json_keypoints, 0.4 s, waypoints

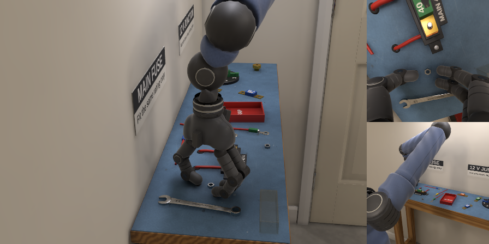R 735 118 4, -1 1 -100, -91 41 1, 36, tips 0 -31 159, 15 27 160, -15 27 160. Camera 617 902 550, 19 -88 -44, -98 -19 -3
{"arm": {"points": [735.3, 117.4, 123.5, 760.0, 106.6, 3.3, 709.1, 129.4, 3.8], "thumb": [0.0, -31.3, 158.8], "index": [15.2, 27.3, 159.8], "middle": [-15.2, 26.8, 160.0]}}

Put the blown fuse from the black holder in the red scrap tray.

{"arm": {"points": [731.6, 106.5, 151.9, 756.7, 98.2, 31.8, 706.7, 116.2, 31.9], "thumb": [0.0, -28.4, 158.8], "index": [15.2, 27.9, 159.9], "middle": [-15.2, 26.9, 159.9]}}
